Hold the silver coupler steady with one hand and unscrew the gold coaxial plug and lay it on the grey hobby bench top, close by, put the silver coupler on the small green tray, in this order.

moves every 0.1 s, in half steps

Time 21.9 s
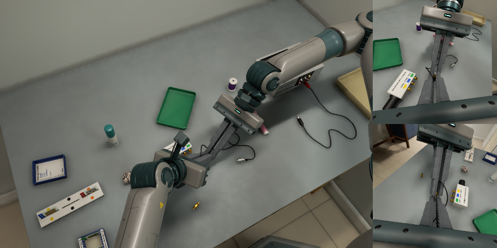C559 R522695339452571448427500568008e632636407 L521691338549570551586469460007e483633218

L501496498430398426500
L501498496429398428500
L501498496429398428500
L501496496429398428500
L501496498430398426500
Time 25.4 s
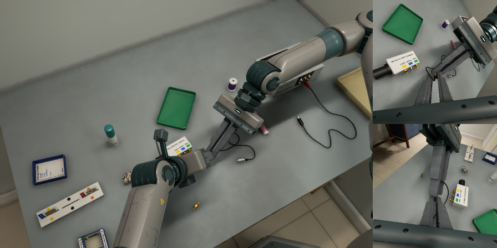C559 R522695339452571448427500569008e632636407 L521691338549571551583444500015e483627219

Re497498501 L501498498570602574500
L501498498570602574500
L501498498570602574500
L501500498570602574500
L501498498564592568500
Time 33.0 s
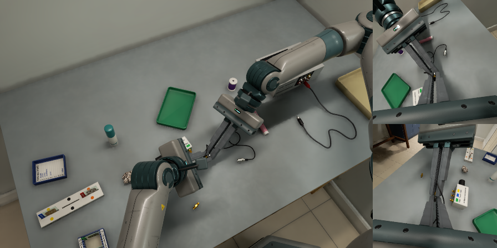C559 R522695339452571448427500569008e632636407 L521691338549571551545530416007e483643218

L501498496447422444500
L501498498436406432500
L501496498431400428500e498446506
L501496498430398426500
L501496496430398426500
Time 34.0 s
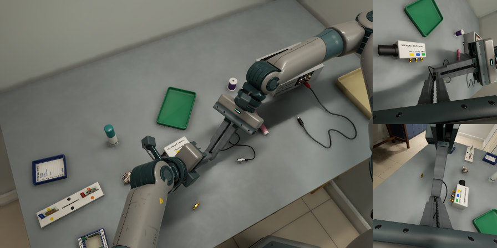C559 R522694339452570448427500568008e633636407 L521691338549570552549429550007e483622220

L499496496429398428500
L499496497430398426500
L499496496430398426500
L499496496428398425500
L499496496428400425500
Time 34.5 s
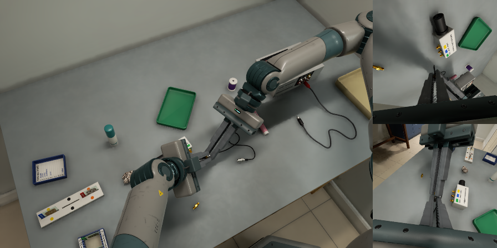C559 R522694339452570448427500568008e632636407 L520691338549570552461464585007e487609224

L499496496430400426500
L499496497430400426500
L501498498430398426500
L501498498442416440500
L501498498464448463500
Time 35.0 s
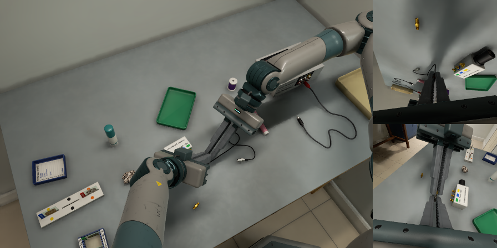C559 R522695339452571448427500569008e632636407 L520690337549571551413531540007e492598230

hold
hold
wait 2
L501496496
hold
L499494496
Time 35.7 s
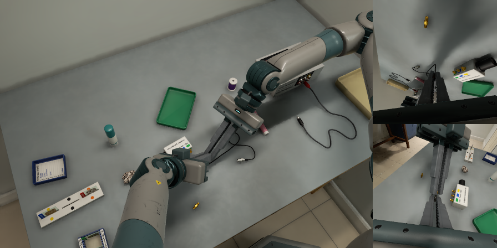C559 R522695339452571448427500568008e632636407 L520690337549571551413536534007e493596231

hold
hold
hold
L496490492
L492484487
L488486485501504504500
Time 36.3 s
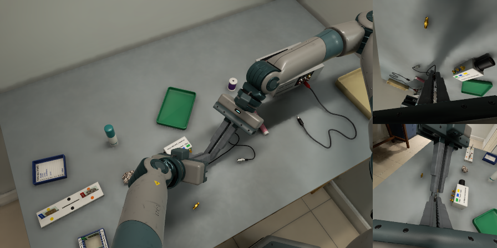C559 R522695340452571448427500569008e632636407 L520689337549571551413536534007e493595230

R501496498 L487496489501512509500
R498486506505500497500 L485508493503522516500
R492472516509500492500 L483514494506530521500
R481452542518500485500 L483518494507534523500
R469438566525500477500 L483518494506536525500
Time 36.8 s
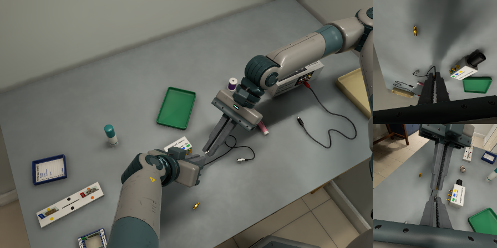C559 R521691342454574451427500569008e630633408 L516690335549574546416525548007e493596231

R457436589530500474500 L484520492506536525500
R453446602531500470500 L485522493505538523500e501530522
R450460612531500470500 L487524494505538523500e497538520
R446474617533500471500 L491526497506538521500e496544518
R445494619533500471500 L491526495506538521500e495546515
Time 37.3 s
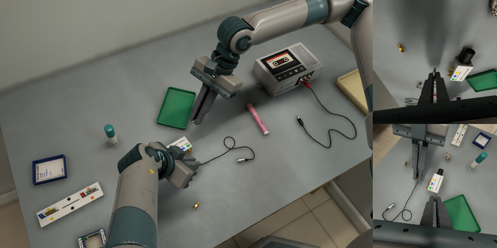C559 R511681364472590468427501568008e612612408 L513695334547581536429510570007e494601235

R445512619536500470500e380418474 L493526496506538519500e499544521
R448540611539500467500e364432467 L493528496505532516500
R454560598541500465500 L497530497504526512500
R469564568537500470500 L499526497
R485556539529500478500 L501520498e497530508
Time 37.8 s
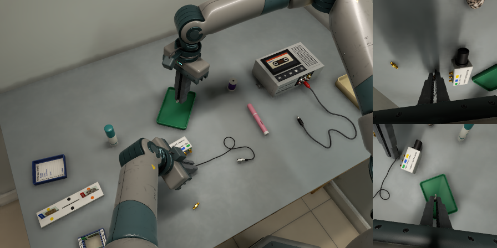C559 R501689386495600492427502568008e586598402 L511702334546584529446501584007e493608238

R495534515 L501510498501502503500e497522503
R501516504508500494500
hold
hold
hold
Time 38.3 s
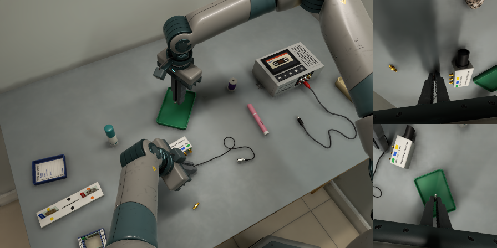C559 R500693388500600500427501568008e579597400 L511703334545585529447500585007e493610238

hold
L503500499500500500515
hold
hold
L501502498
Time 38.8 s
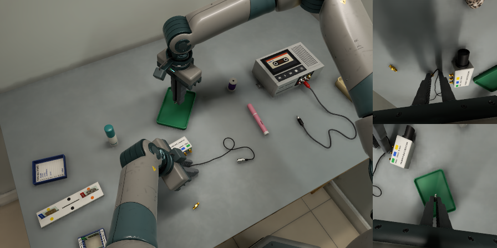C559 R500694388500600500427501568008e579597400 L511703334545585528447500585022e493610238

hold
hold
hold
hold
L501496498
L501490498
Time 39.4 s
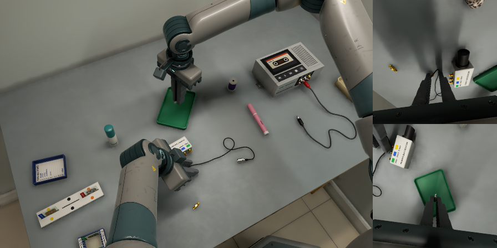C559 R500694388500600500427501568008e579597400 L511703334545585529447500585022e493610238

R501502498 L499474497
R501510496 L497454495
R501520496 L491434490
R501530496501500503500 L484420486
R501536498 L475416481
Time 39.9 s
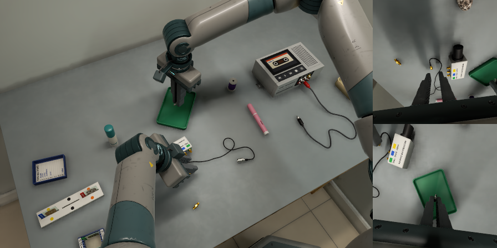C559 R500696388501600500427501568008e578598400 L510695333545585529447500585022e493604236

R501538498e484512499 L468414476
R503532499e481502494 L461416472
R501522498e480494491 L456420468
R501512498e484494492 L458432469
L468448475
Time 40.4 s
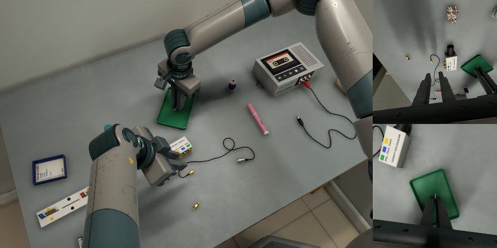C559 R500703388500600500427500568008e576598399 L501677328545585529447499585022e492595229

L480468483
L491484490
R503498499
hold
hold
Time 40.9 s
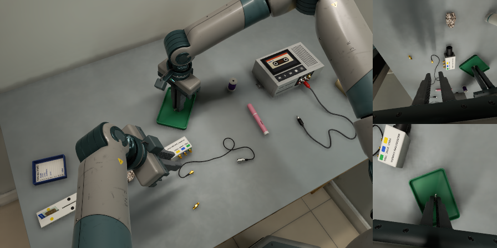C559 R500704388500600500427500568008e576598399 L498673326545585529447500585022e492594227

R503496499500500500518
hold
hold
R501498496
R501490496
R501478496
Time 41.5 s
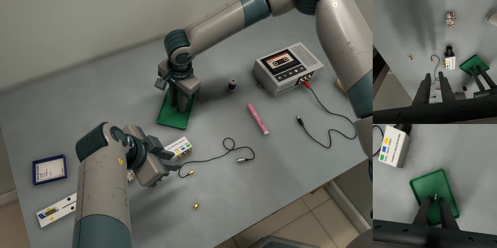C559 R500703388500600500427500568026e576598399 L498673326545585528447500585022e492594227

R504452495
R511422493
R517396487
R525384481
R531392477
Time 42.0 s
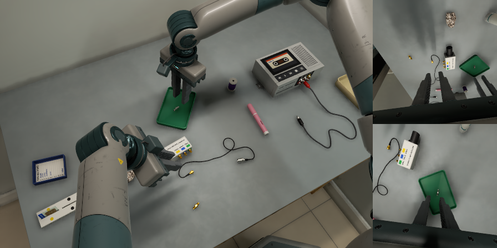C559 R503686386499600500427499568026e582591399 L498673326545585528447500585022e492594227

R530414479
R525442483
R514468490
R506486494
hold
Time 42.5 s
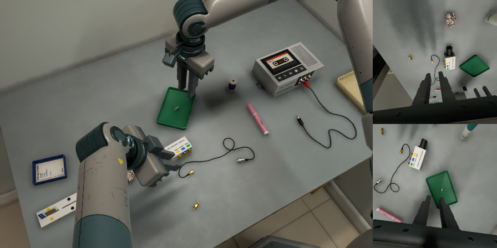C559 R506676383499600500427500568026e588587399 L498673326545585528447500585022e492594227

hold
hold
hold
hold
hold
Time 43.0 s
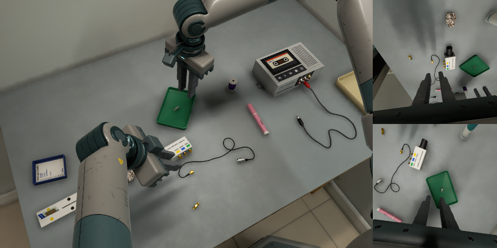C559 R506676383500600500427500568026e588587398 L498673326545585528447500585022e492594227

hold
hold
hold
hold
hold
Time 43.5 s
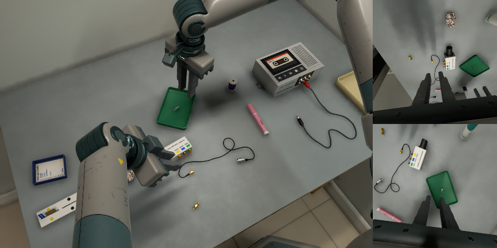C559 R506676383500600500427500568026e588587398 L498673326545585528447500585022e492594227

done
